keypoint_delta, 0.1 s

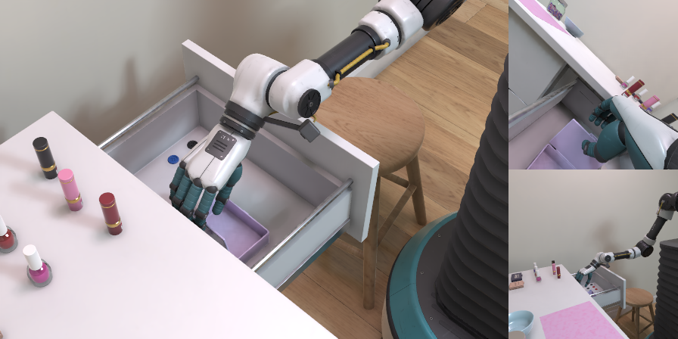R -90 935 685, -23 95 -23, -53 -32 -79, 36, tips 15 22 124, 21 73 125, 4 72 125, -13 72 122, -27 76 110. Camera 1669, -2 77 64, 100 2 0

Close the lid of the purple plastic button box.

R499513498494497494501500504t501505499i500497499m500497499r500495500l500495500
